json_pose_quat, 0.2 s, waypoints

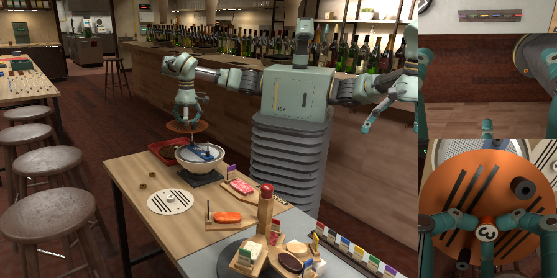R 386 -350 1008, 0 0 -100, 84 -54 0, 24, tips 0 -21 132, 17 10 132, -17 10 132. L 527 363 1141, 0 0 -100, 0 -100 0, 142, tips 0 82 147, 71 -41 147, -71 -41 147. Base. Camera 1375 259 1411, -82 -43 -37, -46 89 0
{"right": {"position": [0.386, -0.350, 1.008], "rotation": [0.002, 0.878, 0.479, -0.001], "gripper": 0.024, "thumb": [0.000, -0.021, 0.132], "index": [0.017, 0.010, 0.132], "middle": [-0.017, 0.010, 0.132]}, "left": {"position": [0.527, 0.363, 1.141], "rotation": [0.000, 1.000, 0.000, -0.001], "gripper": 0.142, "thumb": [0.000, 0.082, 0.147], "index": [0.071, -0.041, 0.147], "middle": [-0.071, -0.041, 0.147]}, "base": [0.000, 0.000, 0.000]}

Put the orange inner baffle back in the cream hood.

{"right": {"position": [0.379, -0.304, 0.994], "rotation": [-0.003, 0.856, 0.517, -0.001], "gripper": 0.009, "thumb": [0.000, -0.013, 0.127], "index": [0.005, 0.003, 0.124], "middle": [-0.004, 0.003, 0.124]}, "left": {"position": [0.527, 0.364, 1.141]}}
